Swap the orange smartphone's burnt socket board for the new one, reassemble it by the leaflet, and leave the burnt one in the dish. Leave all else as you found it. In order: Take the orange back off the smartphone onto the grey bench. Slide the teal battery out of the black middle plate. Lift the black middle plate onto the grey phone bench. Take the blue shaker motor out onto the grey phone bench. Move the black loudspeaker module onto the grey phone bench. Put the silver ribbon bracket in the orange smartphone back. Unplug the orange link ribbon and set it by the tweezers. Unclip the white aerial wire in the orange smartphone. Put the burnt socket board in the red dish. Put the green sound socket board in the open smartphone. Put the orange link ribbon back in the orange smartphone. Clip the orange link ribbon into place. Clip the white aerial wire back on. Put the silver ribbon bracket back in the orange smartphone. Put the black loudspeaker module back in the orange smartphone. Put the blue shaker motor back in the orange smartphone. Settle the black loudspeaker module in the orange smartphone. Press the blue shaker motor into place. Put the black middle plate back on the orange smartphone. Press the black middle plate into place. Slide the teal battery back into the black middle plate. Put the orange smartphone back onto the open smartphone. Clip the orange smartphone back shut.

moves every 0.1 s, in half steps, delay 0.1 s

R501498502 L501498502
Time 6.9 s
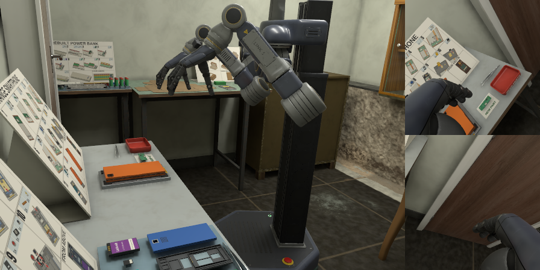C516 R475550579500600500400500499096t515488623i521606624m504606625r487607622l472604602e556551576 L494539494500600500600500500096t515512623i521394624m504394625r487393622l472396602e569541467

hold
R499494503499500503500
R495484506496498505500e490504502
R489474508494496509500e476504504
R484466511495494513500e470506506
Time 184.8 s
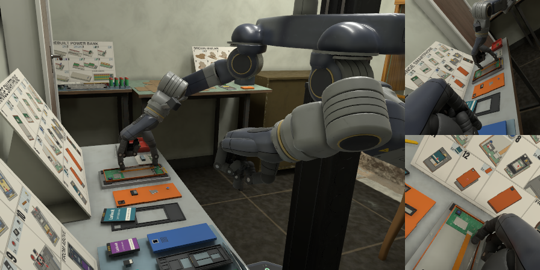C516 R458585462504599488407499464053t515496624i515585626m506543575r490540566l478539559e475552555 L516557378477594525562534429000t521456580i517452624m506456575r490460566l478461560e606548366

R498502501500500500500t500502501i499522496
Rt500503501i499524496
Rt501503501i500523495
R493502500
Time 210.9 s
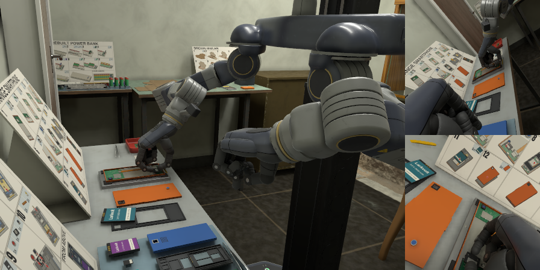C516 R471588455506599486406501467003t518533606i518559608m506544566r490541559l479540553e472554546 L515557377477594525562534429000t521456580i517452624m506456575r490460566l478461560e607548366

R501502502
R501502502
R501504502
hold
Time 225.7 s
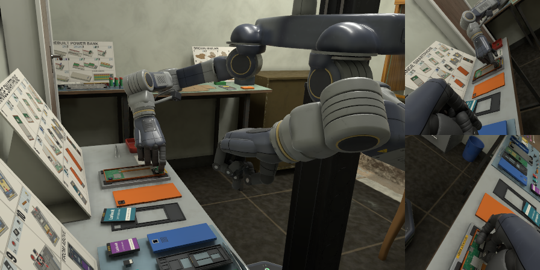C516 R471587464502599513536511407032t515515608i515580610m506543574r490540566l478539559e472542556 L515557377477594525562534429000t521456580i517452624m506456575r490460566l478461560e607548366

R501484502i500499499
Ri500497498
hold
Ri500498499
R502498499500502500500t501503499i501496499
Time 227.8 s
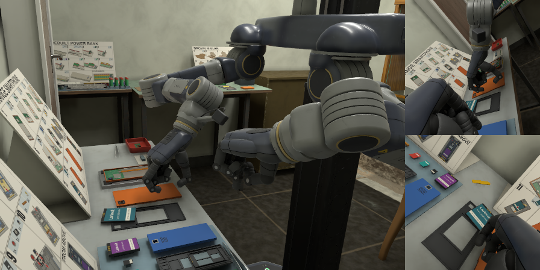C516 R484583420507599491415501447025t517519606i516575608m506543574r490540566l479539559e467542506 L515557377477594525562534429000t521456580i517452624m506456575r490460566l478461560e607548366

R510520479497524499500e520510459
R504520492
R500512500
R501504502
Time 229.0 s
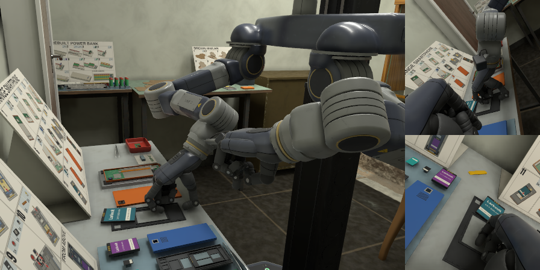C516 R486592411504599486405500470025t517519606i516575608m506543574r490540566l479539559e473546496 L515557377477594525562534429000t521456580i517452624m506456575r490460566l478461560e607548366

hold
hold
Rt500504500i500496500
Ri500495500
hold
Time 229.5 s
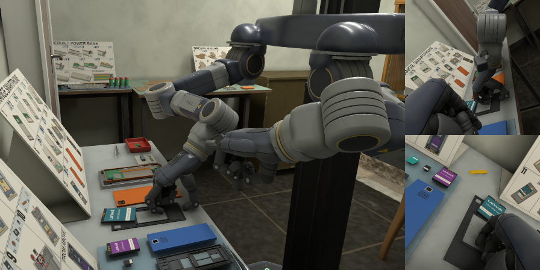C516 R486593411504599486405500470024t516520606i516574607m506543574r490540566l479539559e473547496 L515557377477594525562534429000t521456580i517452624m506456575r490460566l478461560e607548366

Ri500495500
Ri500498500
Rt500498500
Rt500501499i501497498m500500499r500500499l500500499
Rt500504499i501494498m500500497r500500497l500500497
Rt500505499i501494498l501500497
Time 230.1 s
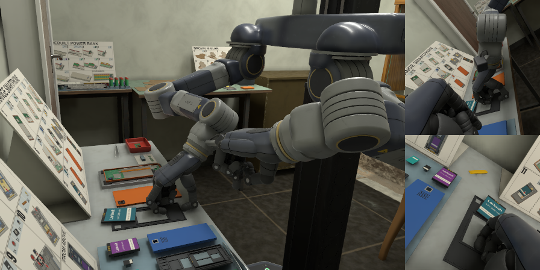C516 R486593411504599486405500470020t517522606i517569607m506543574r490540565l479539559e473547496 L515557377477594525562534429000t521456580i517452624m506456575r490460566l478461560e607548366

Rt500507499i501492498m500500497r500500497
Ri501491497m500500497r500500497l501501498
Rm500500497l500500498
Rm500500497r500500497l500500498
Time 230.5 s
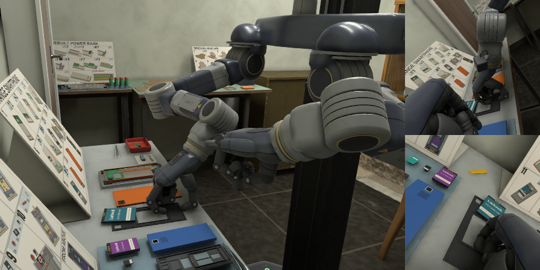C516 R486593411504599486405500470019t517522607i517569608m506543570r491540562l479540556e473547496 L515557377477594525562534429000t521456580i517452624m506456575r490460566l478461560e607548366

Rm500500497r500500497l500500498
R501498502
R501496502m500500497r499501497l500501498
R501494502
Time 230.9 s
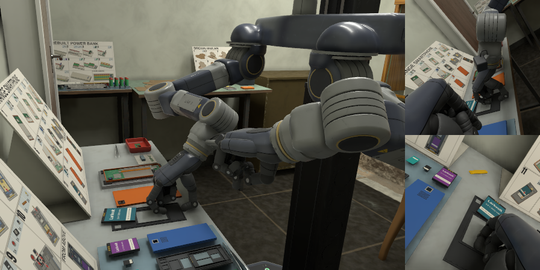C516 R487593411504599486405500470019t517522607i517569608m506543566r491540559l479540553e473547496 L515557377477594525562534429000t521456580i517452624m506456575r490460566l478461560e607548366

R499490503
R501488504t500507497m500501498r500501499l500501499
R502486503
R501486502
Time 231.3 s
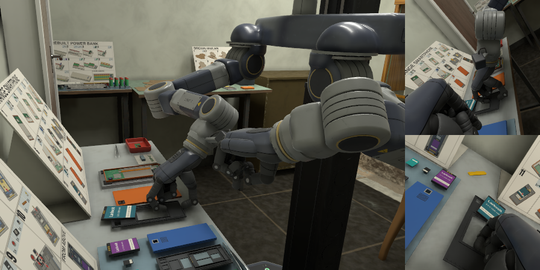C516 R487591412504599486405500470019t517522607i517569608m506544564r490541557l478541552e473546496 L515557377477594525562534429000t521456580i517452624m506456575r490460566l478461560e607548366

R501484502m500501499r500501499l500500499
R501484502e497486495
R501490502
hold
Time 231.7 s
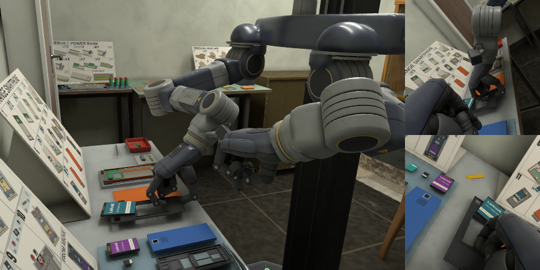C516 R487588411504599486405500470020t517523607i517570609m506545562r490542556l478542551e472544495 L515557377477594525562534429000t521456580i517452624m506456575r490460566l478461560e607548366

hold
R498492511
R493486522501500502500
R487484538
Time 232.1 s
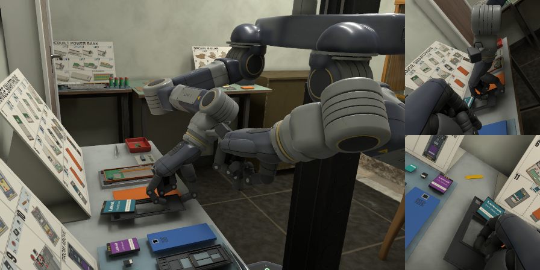C516 R486587412504599486405500470020t517523607i517570609m506545562r490542556l478542551e472544496 L515557377477594525562534429000t521456580i517452624m506456575r490460566l478461560e607548366

R485488552499498503500
R481494567e478502566
R476496578501496502500e479500578
R474498581e483502585
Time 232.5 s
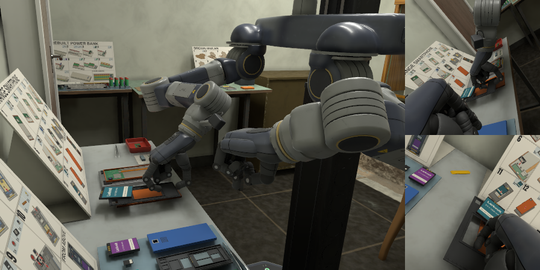C516 R483585423503599486405499469020t517523607i517570609m506545562r490542556l478542551e468544506 L515557377477594525562534429000t521456580i517452624m506456575r490460566l478461560e607548366

R474500581501498502500e490502587
R474500581501496502500e497500590
R475498580501496502500e502498594
R477498579501498502500e506496593
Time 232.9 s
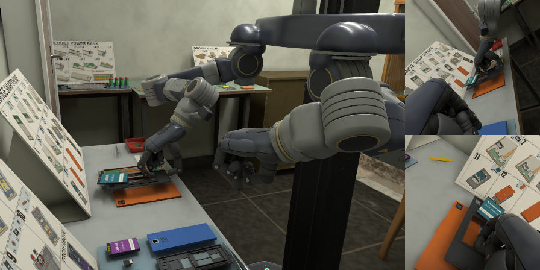C516 R477585440502599487406498467020t517523607i517570609m506545562r490542556l478542551e465544526 L515557377477594525562534429000t521456580i517452624m506456575r490460566l478461560e607548366

R476500575501498502500e513494589
R481500560501498502500e516496572
R486500544501498502500e515496553
R492504527e511500534
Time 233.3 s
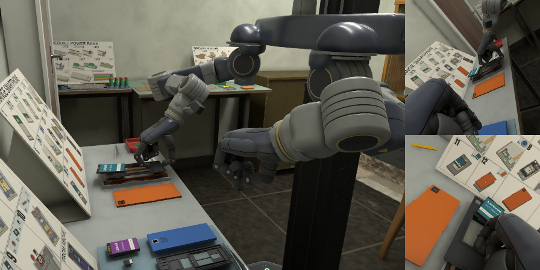C516 R471585457502599488406497465020t517523607i517570609m506545562r490542556l478542551e468544545 L515557377477594525562534429000t521456580i517452624m506456575r490460566l478461560e607548366

R497508517e506500520
hold
hold
hold
R501500502
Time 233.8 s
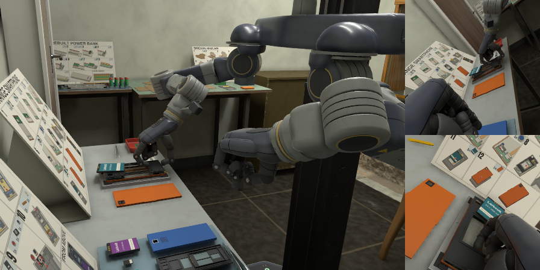C516 R470586460502599488407497464020t517523607i517570609m506545562r490542556l478542551e470544550 L515557377477594525562534429000t521456580i517452624m506456575r490460566l478461560e607548366

hold
R501502502
R501502502
R501502502
R499502503
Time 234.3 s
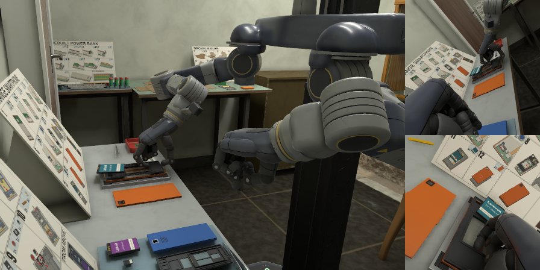C516 R470587460502599488407497464020t517523607i517570609m506545562r490542556l478542551e470544550 L515557377477594525562534429000t521456580i517452624m506456575r490460566l478461560e607548366

R499502503
R501502502
hold
R501500502
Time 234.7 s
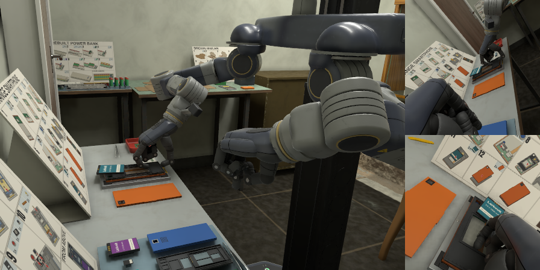C516 R470588460502599488407497464020t517523607i517570609m506545562r490542556l478542551e470544551 L515557377477594525562534429000t521456580i517452624m506456575r490460566l478461560e607548366

hold
hold
Rt500504499i502493497r500501500
Rt500501500i501497499r500501500
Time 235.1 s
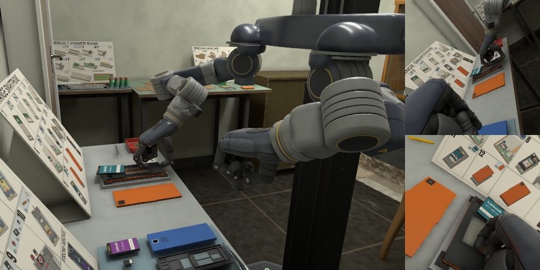C516 R470588460501599488407497464020t517523607i517570609m506545562r490542556l478542551e470544551 L515557377477594525562534429000t521456580i517452624m506456575r490460566l478461560e607548366

Rt500499500i500501500r500499500
Rt499498500i499503500r500499500
Rt499496500i499504500
Rt499496500i499506500m500499503r500499502l500499501
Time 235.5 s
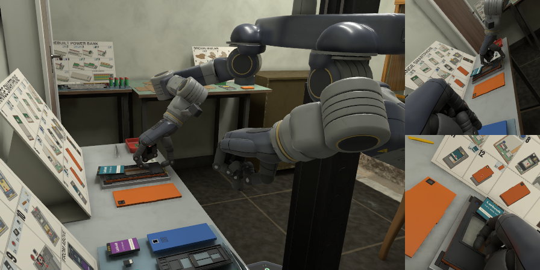C516 R470588460501599488407497464021t517522607i517570609m506545562r490542556l478542551e470544551 L515557377477594525562534429000t521456580i517452624m506456575r490460566l478461560e607548366

Ri500504499m500499506r500499506l501498505
Ri500502499m500500507r500500505l500499504
Rm500500506r500499504l501498504
Rm500500505r500500502l501499504
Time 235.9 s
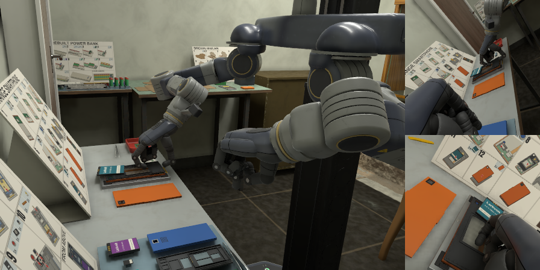C516 R470588460501599488407497464027t516518607i516576608m506544568r490541560l478540554e470544551 L515557377477594525562534429000t521456580i517452624m506456575r490460566l478461560e607548366

Rm500499504r500500502l501499504
Rm500499503r500500502l500501503
R501496502r500500502l500500502
R501494502m500500501r500500502l500500501
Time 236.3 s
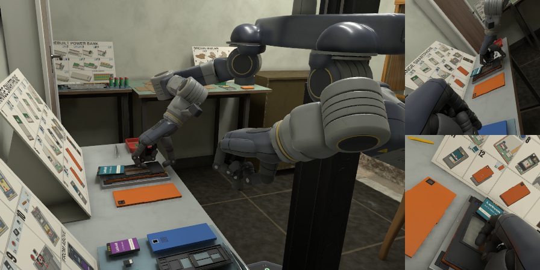C516 R470588460501599488407497464027t516518607i516576608m506544573r490541563l479539558e470544551 L515557377477594525562534429000t521456580i517452624m506456575r490460566l478461560e607548366

R501494502r500500502
R501492502
R501490502
R502488503
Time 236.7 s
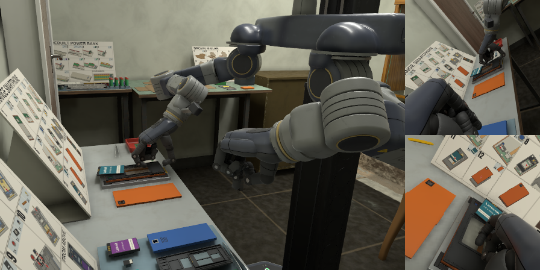C516 R470586460501599488407497464027t516518607i516576608m506544574r490541565l479539559e470544550 L515557377477594525562534429000t521456580i517452624m506456575r490460566l478461560e607548366

R502486503
hold
hold
hold
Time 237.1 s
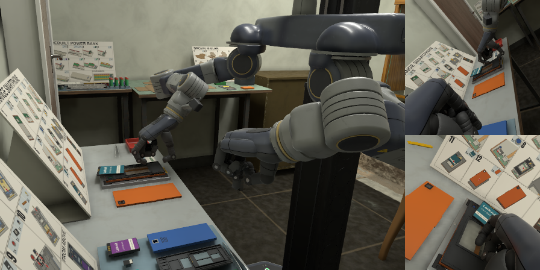C516 R470584460501599488407497464027t516518607i516576608m506544574r490541566l479539559e469543550 L515557377477594525562534429000t521456580i517452624m506456575r490460566l478461560e607548366

R493496497500492500500t500496502i499504502
R485492496500480500500
R485494496500462500500e510476542
R488496496501444502500e514468551
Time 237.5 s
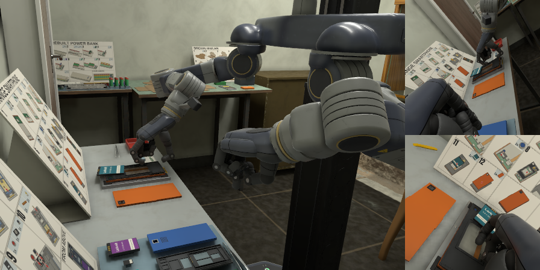C516 R469584459502599489409497458031t516515608i516578609m506544574r490541566l479539559e470542552 L515557377477594525562534429000t521456580i517452624m506456575r490460566l478461560e607548366

R488498496501436502500e514464549
R488498496501434502500e511460536
R487498495501434502500
R484498494501436502500
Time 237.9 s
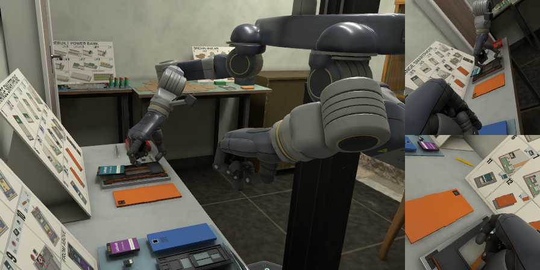C516 R466583458505600492433498426033t516514609i515579610m506544574r490541566l479539559e472534562 L515557377477594525562534429000t521456580i517452624m506456575r490460566l478461560e607548366

R481500494499436503500
R483498493499434503500
R484498491500434500500
R485498493500434500500
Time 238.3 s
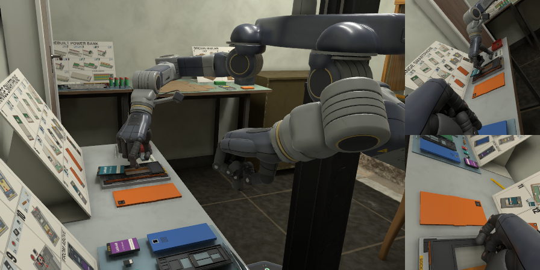C516 R462583456507600497482498402033t516514609i515579610m506544574r490541566l479539559e471530561 L515557377477594525562534429000t521456580i517452624m506456575r490460566l478461560e607548366

R485498493501434502500
R485498493501438502500
R492500496499462503500e485502461
R500500500
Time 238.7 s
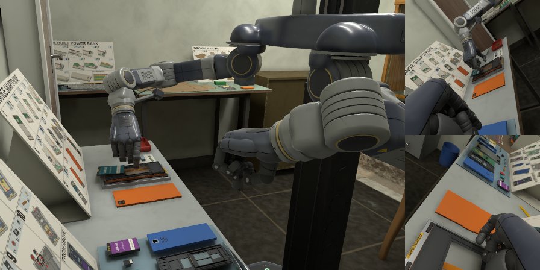C516 R458583455508600501530499405033t516514609i515579610m506544574r490541566l479539559e468536551 L515557377477594525562534429000t521456580i517452624m506456575r490460566l478461560e607548366

R502498503500498500500
hold
hold
R501510502
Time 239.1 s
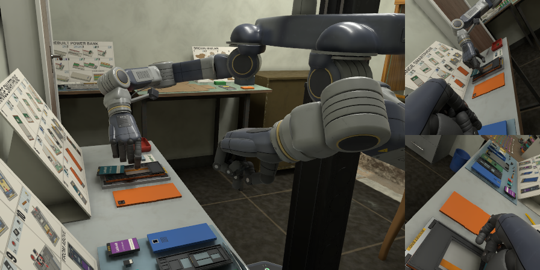C516 R458583454507600501536498407033t516514609i515579610m506544574r490541566l479539559e467535550 L515557377477594525562534429000t521456580i517452624m506456575r490460566l478461560e607548366

R501518502501498502500
R501516502
R501512502
R501508502498502501500
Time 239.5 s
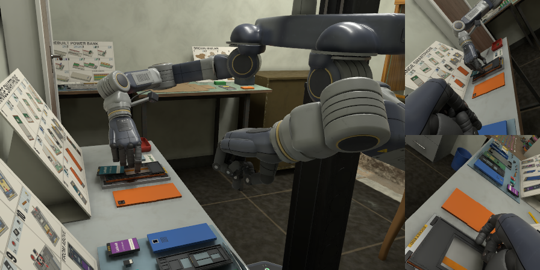C516 R458586454507600502536499407033t516514609i515579610m506544574r490541566l479539559e467536549 L515557377477594525562534429000t521456580i517452624m506456575r490460566l478461560e607548366

R502506503
R502506503t499500500
R501510502
R501512502
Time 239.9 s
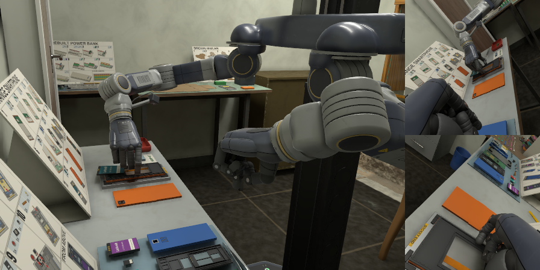C516 R458587454506600501535499406032t515514608i515579610m506544574r490541566l479539559e468537550 L515557377477594525562534429000t521456580i517452624m506456575r490460566l478461560e607548366

R501516502t500500501i500501500
R501518502
R501520502
R501520502t500499502i500501501
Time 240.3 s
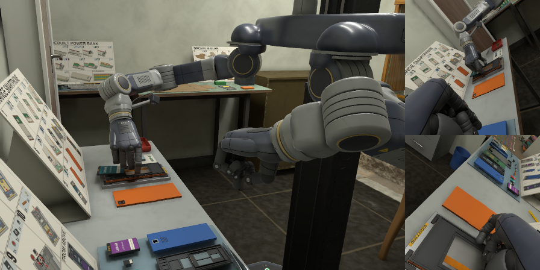C516 R458587454506600501535499406032t515514608i516580609m506544574r490541566l479539559e468538550 L515557377477594525562534429000t521456580i517452624m506456575r490460566l478461560e607548366

hold
Ri500501502
Rt499499503i499501503
hold
R502522503
R501526504
hold
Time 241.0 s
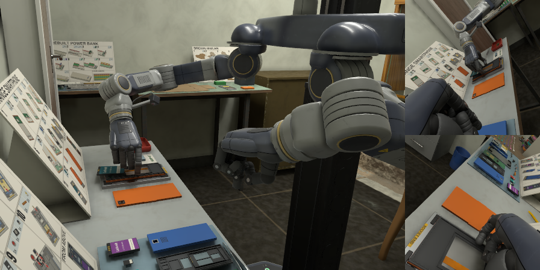C516 R458587454506600501535499406033t515513609i516579609m506544574r490541566l479539559e468538549 L516557377477594525562534429000t521456580i517452624m506456575r490460566l478461560e606548366

R501528504i499503502
R499528503i499503502
hold
R499528503501500497500
Rt500500503i499504502
R499526503
R499516503
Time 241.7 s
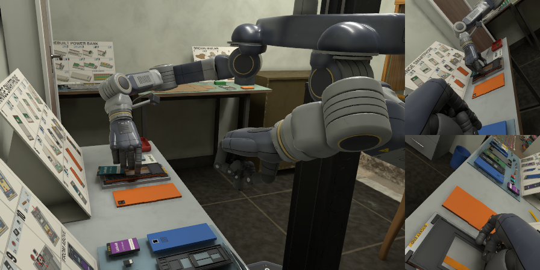C516 R458587454506600502535499406033t515514608i516579610m506544574r490541566l479539559e468538549 L516557378477594525562534429000t521456580i517452624m506456575r490460566l478461560e606548366

R497504502e499496503
R486488500499506498500
R471476496499512498500i499504501
R454478493499518498500t500500499i500500499
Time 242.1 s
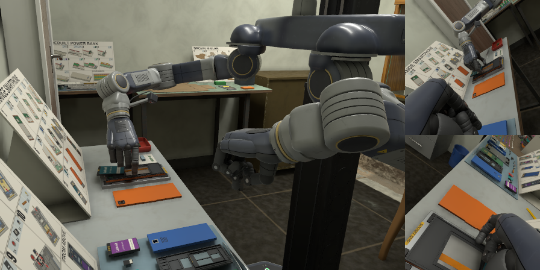C516 R455585454507600502532500405034t516514611i515582612m506544574r490541566l479539559e467536549 L515557377477594525562534429000t521456580i517452624m506456575r490460566l478461560e606548365

R445492494501520497500t500500498i501498498
R452500494502518499500i501497498
R468500496500512500500e495490489
R484498499500506500500t500500499i500499500e498490497
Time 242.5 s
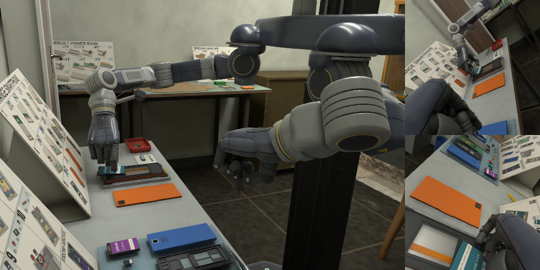C516 R445584452508600502520500402033t516514610i516580610m506544574r490541566l479539559e466535546 L515557377477594525562534429000t521456580i517452624m506456575r490460566l478461560e607548366

hold
hold
R501506502
R501514502
R501514502
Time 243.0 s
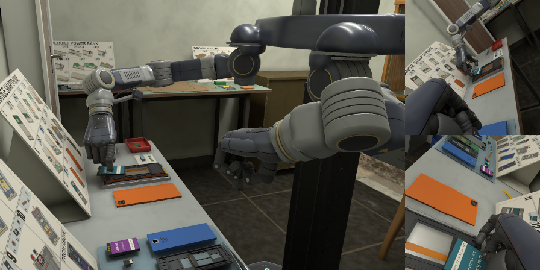C516 R443584452509600502518500402033t516514609i516580610m506544574r490541566l479539559e465534546 L515557377477594525562534429000t521456580i517452624m506456575r490460566l478461560e607548366

R501512502
R501508502
R501506502
hold
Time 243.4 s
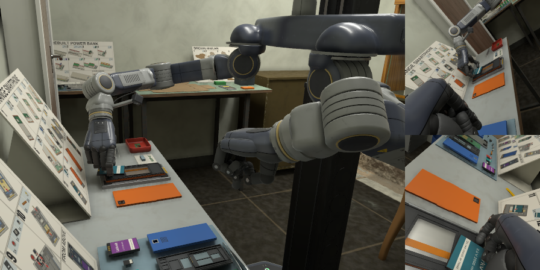C516 R443587452509600502518500402033t516514609i516580610m506544574r490541566l479539559e466535545 L515557377477594525562534429000t521456580i517452624m506456575r490460566l478461560e607548366

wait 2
Rt501505498i501495498
hold
Rt500502499i499500500
Rt500502500i500499500
Rt499503500i500497500m500500497r500500498l500501498
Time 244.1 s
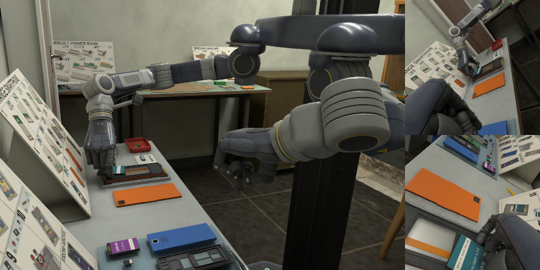C516 R443587452509600502518500402031t516516607i516579609m506544574r490541566l479539559e466536545 L515557377477594525562534429000t521456580i517452624m506456575r490460566l478461560e607548366

Rr500500497l501500497
Rt500503500i501496499m500500497
Rm500500497r500500497l501500498
R501498502m500500497l500501498
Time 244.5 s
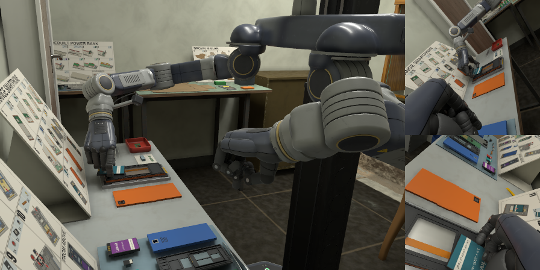C516 R443587452509600502518500402030t516516608i516578609m506544571r491541563l479539557e466536545 L515557377477594525562534429000t521456580i517452624m506456575r490460566l478461560e607548366

R501496502m500500497r499501498
R501494502r499501498
R503492501t500503499l500501499
R503490501t500504499
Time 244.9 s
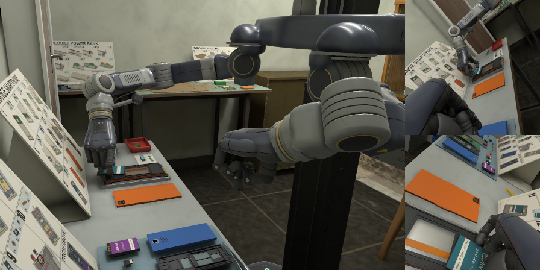C516 R443586452509600502518500402029t516516608i516577609m506544568r490541560l479540555e466535545 L515557377477594525562534429000t521456580i517452624m506456575r490460566l478461560e607548366

R501486502i500496499m500500499r500500499l500500499
R502488503t500505499m500501498r500501498l500500498
Ri500495499m500500497
R501498502m500500497r500501498l500501498
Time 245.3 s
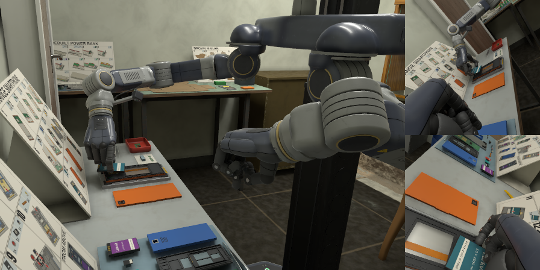C516 R444584452509600502518500402029t516517608i516577609m506544566r490542559l478541553e465534545 L515557377477594525562534429000t521456580i517452624m506456575r490460566l478461560e607548366

Rt501505499m500501497r500501498
Rl500501499
R508498504
R519496506499496498500
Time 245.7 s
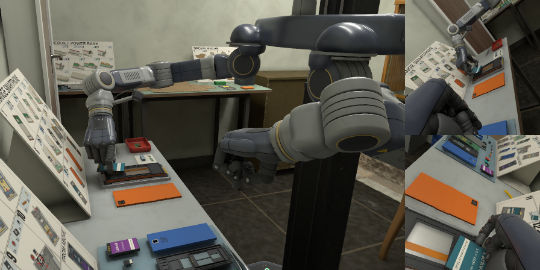C516 R444584452509600502518500402030t516517608i516577609m506545563r490543557l478542552e465534545 L515557377477594525562534429000t521456580i517452624m506456575r490460566l478461560e607548366

R536496509499488496500
R552496512500480493500e503502508
R556498514500478493500e503502508
R548502513500482493500
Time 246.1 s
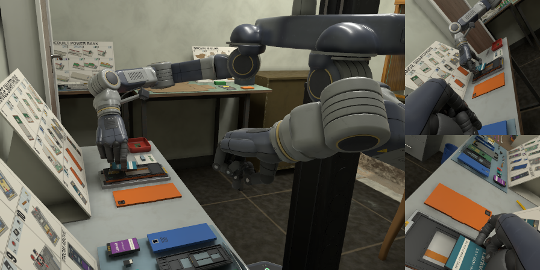C516 R452584454512599503528499404030t516517608i516577609m506545563r490543557l478542552e466535547 L515557377477594525562534429000t521456580i517452624m506456575r490460566l478461560e607548366

R536506509500486493500
R522508507
R512508504
hold
